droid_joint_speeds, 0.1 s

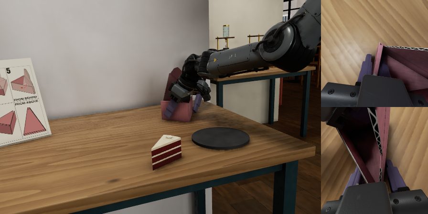R joints 37 -12 43 48 -40 -83 -69, 613 -127 20, 11 63 -77, 99 -16 0, 49. L joints 36 -4 -47 56 2 -61 41, 650 -11 29, 54 2 -84, -6 -100 -6, 15. Torso joints 486. Base. Camera 254 907 306, 41 -88 -24, -91 -41 -6

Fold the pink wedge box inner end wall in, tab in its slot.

[0.01, 0.00, 0.05, -0.01, -0.02, -0.02, -0.01, 0.49, 0.00, -0.03, -0.02, -0.14, 0.01, 0.12, 0.01, 0.90, 0.000, 0.000, 0.000, 0.00]
